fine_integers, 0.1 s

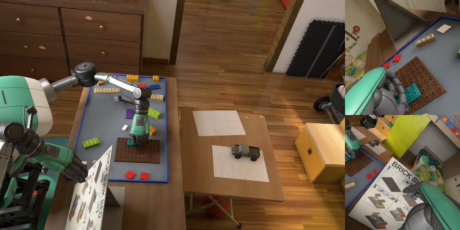R 423 -206 1032, 0 0 -100, 100 0 0, 96, tips 15 -12 123, 21 106 124, 4 106 125, -13 107 122, -28 104 102. L 626 104 809, 0 0 -100, 1 100 0, 0, tips 18 -41 107, 19 -53 108, 6 -43 74, -10 -40 66, -22 -39 60. Base. Camera 648 -717 1821, 10 70 -71, 99 -3 11
42315,-20617,103233,-22205,-22211,13,9600,1495,-1204,12306,2111,10565,12424,395,10633,12532,-1255,10668,12163,-2814,10436,10223,62599,10408,80906,-197,-31371,-15,0,1775,-4087,10680,1927,-5298,10839,613,-4339,7417,-1006,-4011,6622,-2151,-3894,5971,0,0,0

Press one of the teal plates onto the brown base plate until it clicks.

42308,-20614,103236,-22208,-22214,7,9600,1492,-1200,12307,2112,10562,12425,393,10631,12533,-1256,10665,12164,-2814,10434,10224,62593,10400,80118,-199,-31351,859,0,1776,-4569,10331,1971,-4656,10488,614,-4340,7167,-1006,-4011,6372,-2101,-3894,5771,4,-4,-2
